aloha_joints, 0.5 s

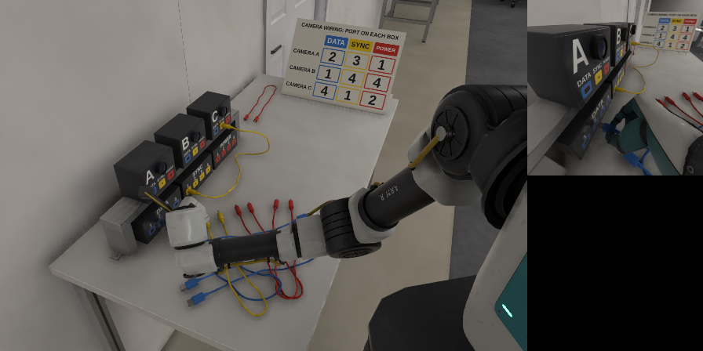R joints 6 28 72 -24 -75 139, 419 -595 35, 46 -34 -82, -55 -83 4, 4, tips 16 33 124, 16 58 125, 7 45 63, -10 43 56, -22 42 50. Torso joints 452. Base. Camera 336 115 722, -15 -77 -62, -98 19 1
[0.111, 0.486, 1.257, -0.417, -1.310, 2.420, 0.04, 0.016, 0.033, 0.124, 0.016, 0.058, 0.125, 0.007, 0.045, 0.063, -0.010, 0.043, 0.056, -0.022, 0.042, 0.050, 0.452, 0.000, 0.000, 0.000]

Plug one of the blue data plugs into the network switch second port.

[0.140, 0.487, 1.219, -0.419, -1.293, 2.414, 0.00, 0.017, 0.042, 0.121, 0.017, 0.049, 0.122, 0.007, 0.045, 0.063, -0.010, 0.042, 0.057, -0.021, 0.042, 0.050, 0.452, 0.000, 0.000, 0.000]
